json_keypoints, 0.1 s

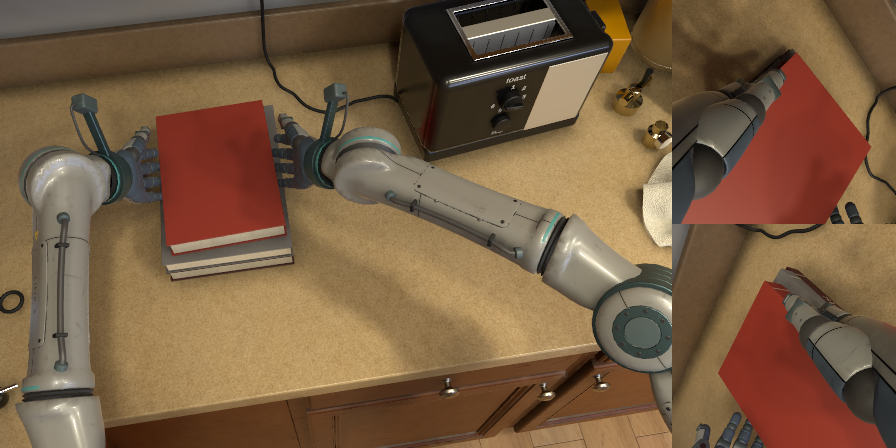R 638 330 162, 21 97 -12, 57 -22 -79, 25, tips 55 104 74, 27 140 92, 5 148 99, -17 141 93, -39 120 81. L 639 404 155, 38 -86 -35, -45 -50 74, 26, tips 56 -104 75, 26 -140 92, 6 -150 97, -17 -141 93, -39 -119 82. Camera 103 234 888, 48 -3 -87, -7 -100 0
{"right": {"points": [613.3, 214.1, 177.3, 625.4, 335.5, 180.3, 651.4, 325.3, 144.4], "thumb": [55.5, 103.7, 74.3], "index": [27.1, 140.0, 91.9], "middle": [5.0, 148.4, 98.6], "ring": [-17.2, 141.3, 92.6], "little": [-39.3, 119.9, 81.4]}, "left": {"points": [593.3, 506.8, 196.4, 628.2, 392.3, 171.7, 649.2, 415.4, 137.5], "thumb": [55.9, -103.8, 74.5], "index": [26.4, -140.2, 91.7], "middle": [5.6, -150.0, 96.8], "ring": [-16.5, -141.5, 92.7], "little": [-38.9, -119.3, 82.1]}}

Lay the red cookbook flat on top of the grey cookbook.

{"right": {"points": [609.6, 227.7, 170.9, 620.0, 348.5, 182.6, 643.7, 342.5, 148.9], "thumb": [55.8, 104.4, 74.3], "index": [26.3, 140.2, 91.7], "middle": [4.9, 140.9, 106.1], "ring": [-19.0, 123.6, 108.3], "little": [-39.3, 112.3, 89.2]}, "left": {"points": [597.7, 493.1, 191.4, 633.3, 379.5, 169.8, 647.9, 392.9, 145.7], "thumb": [56.0, -104.0, 74.7], "index": [26.3, -140.2, 91.7], "middle": [3.6, -136.1, 110.6], "ring": [-16.8, -127.4, 106.3], "little": [-38.8, -110.0, 91.3]}}
